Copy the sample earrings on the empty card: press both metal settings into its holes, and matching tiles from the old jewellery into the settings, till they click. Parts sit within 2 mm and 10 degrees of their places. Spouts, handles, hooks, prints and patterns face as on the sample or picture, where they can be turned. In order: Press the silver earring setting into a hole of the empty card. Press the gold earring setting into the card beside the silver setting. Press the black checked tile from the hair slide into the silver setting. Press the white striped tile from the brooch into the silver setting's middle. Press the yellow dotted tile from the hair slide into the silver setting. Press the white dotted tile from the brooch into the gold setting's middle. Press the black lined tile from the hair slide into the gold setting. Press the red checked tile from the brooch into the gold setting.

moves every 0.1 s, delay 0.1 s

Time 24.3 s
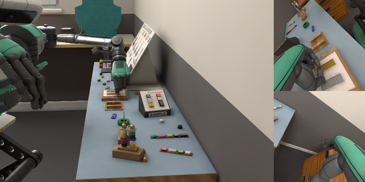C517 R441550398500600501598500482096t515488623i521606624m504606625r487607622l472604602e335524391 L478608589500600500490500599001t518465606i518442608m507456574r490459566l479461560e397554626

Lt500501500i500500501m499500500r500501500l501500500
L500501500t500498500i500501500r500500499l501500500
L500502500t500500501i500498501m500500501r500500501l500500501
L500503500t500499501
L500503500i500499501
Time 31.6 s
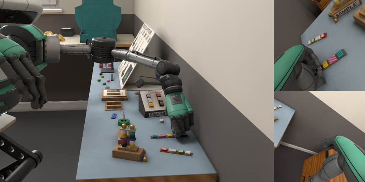C517 R441550398500600501598500482096t515488623i521606624m504606625r487607622l472604602e336524391 L530614491513599502490500599003t518467606i518442608m507456572r490460564l479461558e466559575

Lt500494497m500500497l500500498
Lm500500497r500500497l500500498
Lm500500497r500499497l500500498
hold
L499495500m500500497r500499497l500499498
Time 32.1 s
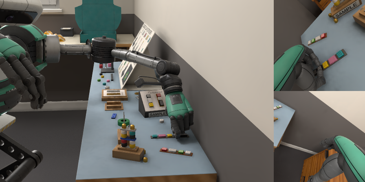C517 R441550398500600501598500482096t515488623i521606624m504606625r487607622l472604602e336524391 L530614491513599502490500599003t517467607i518442608m507456567r490460560l479460554e466559575

L499486501
L494475505
L486467513m500499498r500499499l500499499e493483520
L476469524
L467478534
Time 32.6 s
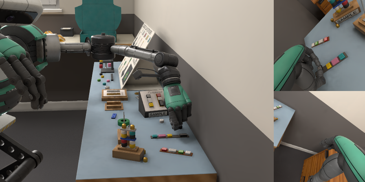C517 R441550398500600501598500482096t515488623i521606624m504606625r487607622l472604602e336524391 L527605493514599502490500599003t517467607i518442608m507456564r490459557l478459552e465555579

L462489541r499499499l500499499
L461496545
L463499546e463499546
L464501548e459499543
L466500549e456500539
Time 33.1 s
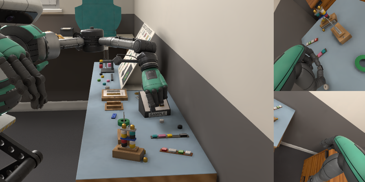C517 R441550398500600501598500482096t515488623i521606624m504606625r487607622l472604602e336524391 L510599513514599501490500599003t517467607i518442608m507455563r489458556l478458551e451553602

L468500550
L470501551
L472501553
L474500554
R500500500 L476501555
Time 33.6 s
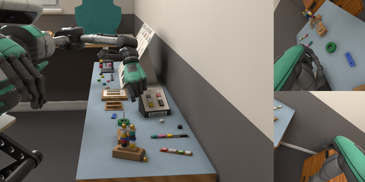C517 R441550398500600501598500482096t515488623i521606624m504606625r487607622l472604602e336524391 L495599538514599501490500599003t517467607i518442608m507455563r489458556l478458551e427554619

L479501555
L481501556
L483500557
L485500558e464503503
L487500559
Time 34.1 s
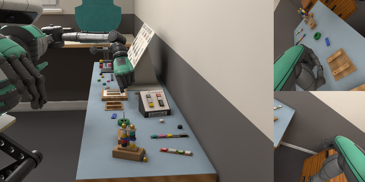C517 R441550398500600501598500482096t515488623i521606624m504606625r487607622l472604602e336524391 L484599565514599501490500599003t517467607i518442608m507455563r489458556l478458551e403554626

L489501559500501501500
L492504556
L495511550
L497517537
L498521521
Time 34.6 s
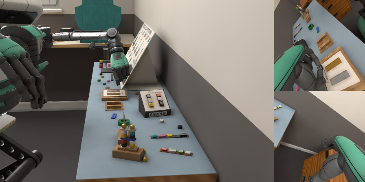C517 R441550398500600501598500482096t515488623i521606624m504606625r487607622l472604602e336525391 L480601593514599501491501600003t517467607i518442608m507455563r489458556l478458551e392554626

L499516508
L500508502
hold
L500500500
hold
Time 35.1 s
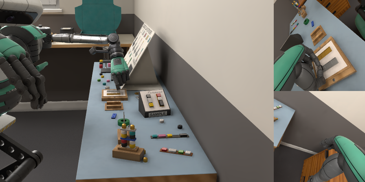C517 R441550398500600501598500482096t515488623i521606624m504606625r487607622l472604602e336525391 L479607599513599501491500600003t517467607i518442608m507455563r489458556l478458551e391554626

hold
L500501500500500503500
L500501500499499505500
L500502500499499505500
L500503500
L500505500
L500505500
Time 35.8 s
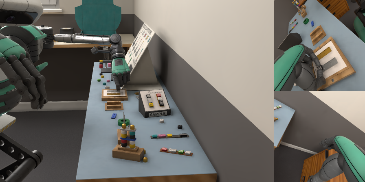C517 R441550398500600501598500482096t515488623i521606624m504606625r487607622l472604602e336525391 L479608599508600501490500599003t517467607i518442608m507455563r489458556l478458551e394554626

hold
hold
L500504500t501493496i502508495r500499500
L500506500t501492496i502510495
L500508500t501491496
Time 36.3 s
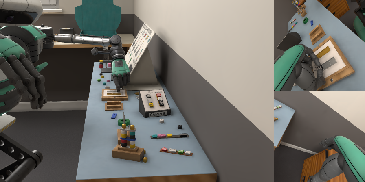C517 R441550398500600501598500482096t515488623i521606624m504606625r487607622l472604602e336525391 L479609599508600501490500599003t517467606i518442608m507455563r489458556l478458551e394554626

L499509500
hold
L500509500
hold
hold
L500504500t501495498i501505498
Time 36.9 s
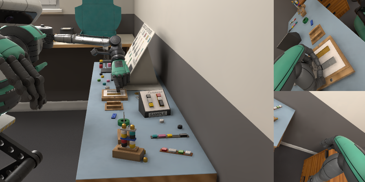C517 R441550398500600501598500482096t515488623i521606624m504606625r487607622l472604602e336524391 L479610599508600501489500599003t517467606i519442608m507455563r490457556l478458551e394554626

L499500500t500500501i500501500
Lt500501500i500499500
L500500500t500502501i500498500
Lt500503500i500497500
Lt500504500i500496500
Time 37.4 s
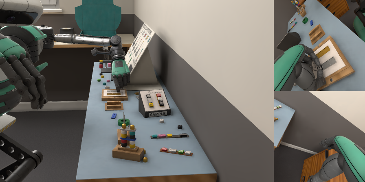C517 R441550398500600501598500482096t515488623i521606624m504606625r487607622l472604602e336525391 L479610599508600501490500599005t517468606i519441608m507455563r490457556l478458551e394554626

Lt500502500i499496500m500501504r500502504l501502502
Lm500501506r500501503l500501502
L499495498500501500500m499500507r500502507l500501504
L499487495m499500506l500501503e499503500
L499485483500502499500m500500505r500500504l501502504e500503500
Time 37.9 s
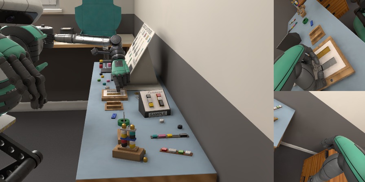C517 R441550398500600501598500482096t515488623i521606624m504606625r487607622l472604602e336525391 L479609598508600501490500600010t517470607i518436608m506456569r490459561l478459554e394554626

L500489467500503499500m500501504r500500502l501502503e503501500
L500495452500504500500m500500502r500500502l501501504e507500501
L501499444500504500500m500500501l501500502
L503499441500504499500m500500501r500500502
L504501441500505499500l500500501
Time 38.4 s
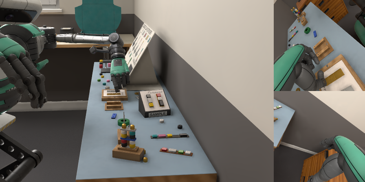C517 R441550398500600501598500482096t515488623i521606624m504606625r487607622l472604602e335524391 L479605578509600501496500600009t517470607i518436608m506457573r490459565l479461559e397555626

L507499441500505499500
L509499441500505499500
L510500442499504499500
L511500442499504499500
L513500443499505499500
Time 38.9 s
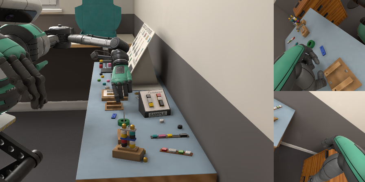C517 R441550398500600501598500482096t515488623i521606624m504606625r487607622l472604602e335524391 L483605549510600500504500600009t517470607i518436608m506457574r490459566l478461560e414554624

L516499443500505499500
L518500444500504499500
L520499445500504499500
L522499446499505499500e548499466
L524499446499505498500e545498462
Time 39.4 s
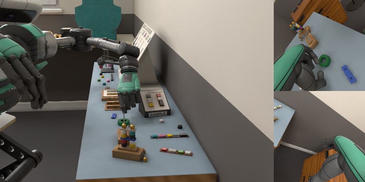C517 R441550398500600501598500482096t515488623i521606624m504606625r487607622l472604602e335524391 L491605520510599499512499599009t517470607i518436608m506457574r490459566l478461560e439554612

L526500447499504498500e542498458
L528498447499504498500
L530500449500504499500
L531500450500505499500
L533500451499505499500
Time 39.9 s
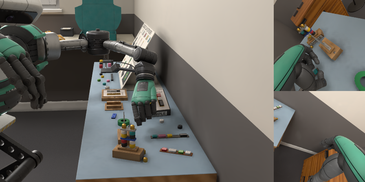C517 R441550398500600501598500482096t515488623i521606624m504606625r487607622l472604602e336524391 L504605493511599498520500598009t517470607i518436608m506457574r490459566l478461560e460554590

L535499452499505498500e522501442
L536500455500504498500
L535501458500504498500
L529506466499503498500
L520514478499502499500
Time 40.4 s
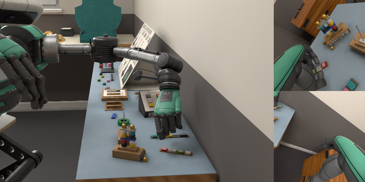C517 R441550398500600501598500482096t515488623i521606624m504606625r487607622l472604602e336524391 L520605470512599496528500596009t517470607i518436608m506457574r490459566l478461560e470556560

L511516491500501499500
hold
L502502501
hold
hold
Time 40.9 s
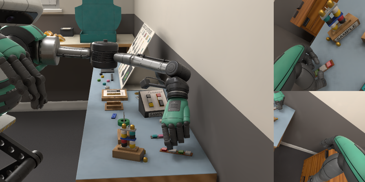C517 R441550398500600501598500482096t515488623i521606624m504606625r487607622l472604602e336524391 L524610465513599496529500596009t517470607i518436608m506457574r490459566l478461560e470559549

L500504499
L500508498
L500509498
L500508499
hold
L500502500
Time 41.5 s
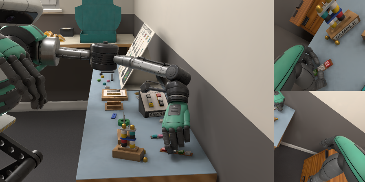C517 R441550398500600501598500482096t515488623i521606624m504606625r487607622l472604602e336524391 L524613465513599496529500596009t517470607i518436608m506457574r490459566l478461560e470560548

hold
Lt500495500i501505500
hold
Li500505500
Lt500498500i500506500
Lt500503500i500501500
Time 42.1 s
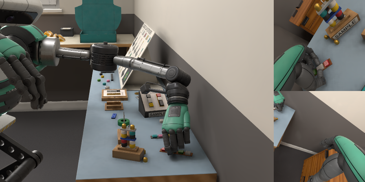C517 R441550398500600501598500482096t515488623i521606624m504606625r487607622l472604602e336524391 L524614465513599496529500596003t517466607i518440608m506457574r490459566l478461560e470561547

Lt501501499i501503498m500500499r500500499l501499499
Lt501498498i501503497m500500497r500500497l501499498
Lt501496498i501505498l501500497
Lm500500497r500500497l500500497
Lt500496498m500500497r500500497
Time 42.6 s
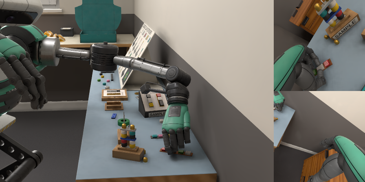C517 R441550398500600501598500482096t515488623i521606624m504606625r487607622l472604602e336524391 L524614465513599496529500596003t518467606i519442608m506457571r490459564l479461557e470561547

Li501506497m500500497l500500498
Lt500494497i501507496m500500497r500500497l501499498
Li501508496m500500497l501499498
hold
L499499500m500500497r500499497l500500498
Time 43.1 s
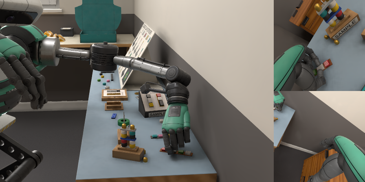C517 R441550398500600501598500482096t515488623i521606624m504606625r487607622l472604602e336524391 L524614465513599496529500596003t518467607i518442608m506457567r490459560l479460554e470561547

L498491501500499500500
L496482505500498500500e500488514
L486478516500496500500m500499498r500499498l500499499e500485535
L475481530500495500500e497486554
L466490541500494500500e491491566
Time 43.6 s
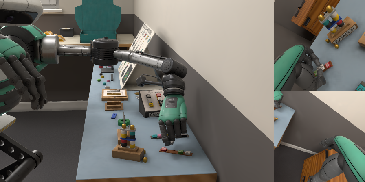C517 R441550398500600501598500482096t515488623i521606624m504606625r487607622l472604602e336524391 L521608469513599497526499597003t518467607i518442608m506456564r490458557l478459552e470557554

L463496546499493500500e484493567
L462500548500493501500e479495564
L464499549500493501500e473495561
L466501551500493501500e469497556
L468500552500493501500
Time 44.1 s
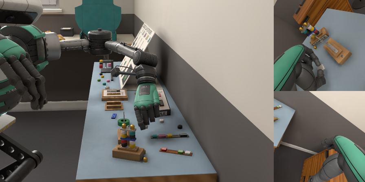C517 R441550398500600501598500482096t515488623i521606624m504606625r487607622l472604602e336525391 L503606492514599498514500599003t518467607i518442608m506456563r490458556l478459551e462553586

L469501553500493501500
L471501554501493501500
L474500555501493501500
L476500556500493501500
L477500557500493501500
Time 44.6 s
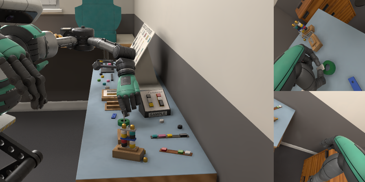C517 R441550398500600501598500482096t515488623i521606624m504606625r487607622l472604602e336524391 L489606519514599500502500600003t518467607i518442608m506456563r490458556l478459551e441554611

L479500558501493501500
L481500559501494501500
L483500559500494500500
L486500560e444503512
L488500560e450505506
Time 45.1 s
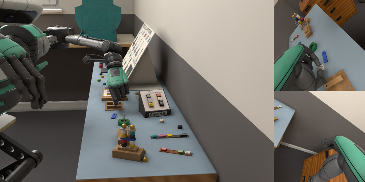C517 R441550398500600501598500482096t515488623i521606624m504606625r487607622l472604602e336524391 L479606548514599501490501600003t518467607i518442608m506456563r490458556l478459551e412554624

L490500561501500501500e459507502
L491501561
L493500562
L494500561
L497500558
